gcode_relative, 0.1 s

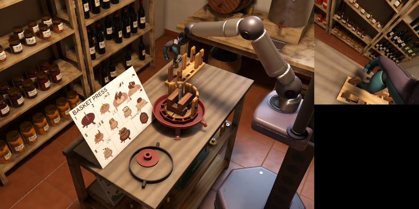R 691 43 187, 0 0 -100, 100 -2 0, 30, tips 15 24 125, 24 69 126, 6 70 125, -10 40 65, -21 39 59. Base. Camera -141 1279 1119, 46 -61 -65, -80 -60 0

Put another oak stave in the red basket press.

G91 G1 X0.3 Y-0.7 Z-5.5 A-0.1 B0.0 C0.3 S30.0
